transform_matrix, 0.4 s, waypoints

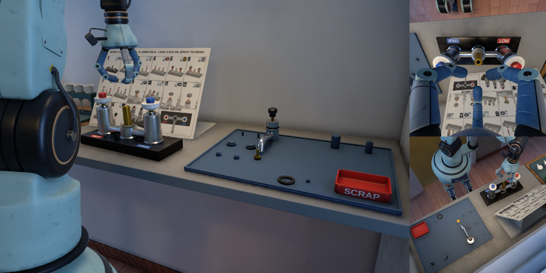R 358 190 188, 0 -1 -100, 52 85 0, 35, tips 0 -29 133, 21 12 130, -21 12 130. Base. Camera -257 -404 308, 83 46 -32, 48 -88 -2
matrix: -0.854 0.521 0.002 0.358 0.521 0.854 -0.006 0.190 -0.005 -0.004 -1.000 0.188; gripper: 0.035; thumb: 0.000 -0.029 0.133; index: 0.021 0.012 0.130; middle: -0.021 0.012 0.130
base: 0.000 0.000 0.000

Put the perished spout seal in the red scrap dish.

matrix: -0.854 0.521 0.000 0.357 0.521 0.854 -0.001 0.192 0.000 -0.001 -1.000 0.178; gripper: 0.043; thumb: 0.000 -0.030 0.132; index: 0.026 0.015 0.132; middle: -0.026 0.015 0.132
